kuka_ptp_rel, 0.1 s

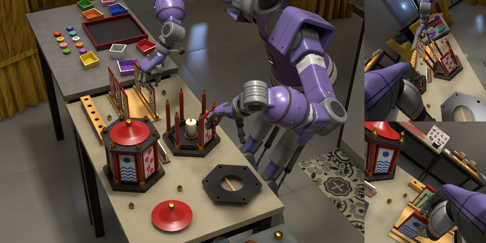R joints 133 46 -125 124 47 -61 93, 488 -138 112, 0 0 -100, 100 2 0, 22, tips 15 28 125, 24 65 125, 7 66 125, -10 40 66. L joints 50 67 2 99 103 -99 -48, 415 364 223, 0 0 -100, -36 93 0, 96, tips 15 12 123, 21 -106 124, 4 -106 125, -13 -107 122. Torso joints 446. Base. Camera 1036 1502 1270, -30 -73 -61, -92 39 -2

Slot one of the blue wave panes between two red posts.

R: PTP_REL {A1 -0.11, A2 -0.15, A3 0.07, A4 -0.22, A5 0.14, A6 0.00, A7 0.10}
R: GRIP(22.6)
L: PTP_REL {A1 0.07, A2 -0.02, A3 -0.07, A4 -0.01, A5 -0.02, A6 0.00, A7 0.01}
